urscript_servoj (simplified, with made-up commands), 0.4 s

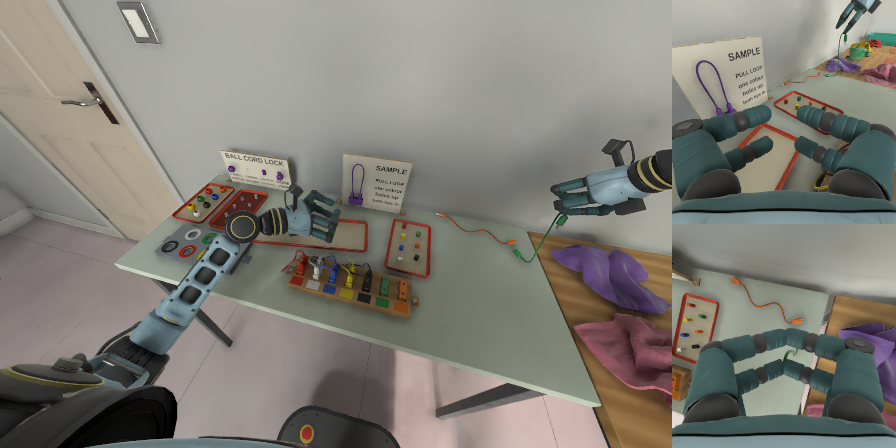R joints 61 46 -24 72 63 -95 87, 620 -389 180, 43 21 -88, 20 -97 -14, 0, tips 19 -3 109, 19 6 111, -19 5 110, -19 -6 110. L joints 9 32 -10 116 80 -46 51, 529 102 141, 58 -80 -18, -81 -59 0, 21, tips 19 19 109, 19 -19 109, -19 -19 109, -19 19 109. Torso joints 589. Base. Camera 131 18 513, 69 16 -71, 22 -97 0
right: servoj([1.0726, 0.8075, -0.4129, 1.2581, 1.1041, -1.6610, 1.5162])
right: rq_move(255)
right: set_thumb([0.019, -0.003, 0.109])
right: set_index([0.019, 0.006, 0.111])
right: set_middle([-0.019, 0.005, 0.110])
right: set_ring([-0.019, -0.006, 0.110])
left: servoj([0.1565, 0.5662, -0.1740, 2.0324, 1.4044, -0.8025, 0.8866])
left: rq_move(207)
left: set_thumb([0.019, 0.019, 0.109])
left: set_index([0.019, -0.019, 0.109])
left: set_middle([-0.019, -0.019, 0.109])
left: set_ring([-0.019, 0.019, 0.109])
set_torso([0.589])
set_base([0.000, 0.000, 0.0000])

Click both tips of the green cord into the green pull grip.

right: servoj([1.3253, 0.7163, -0.4206, 0.9931, 1.1344, -1.7114, 1.2333])
right: set_thumb([0.019, 0.011, 0.096])
right: set_index([0.019, -0.016, 0.088])
right: set_middle([-0.019, -0.015, 0.089])
right: set_ring([-0.019, 0.015, 0.089])
left: servoj([0.1564, 0.5664, -0.1736, 2.0322, 1.4065, -0.8032, 0.8849])
left: set_thumb([0.019, 0.018, 0.109])
left: set_middle([-0.019, -0.018, 0.109])
left: set_ring([-0.019, 0.018, 0.109])
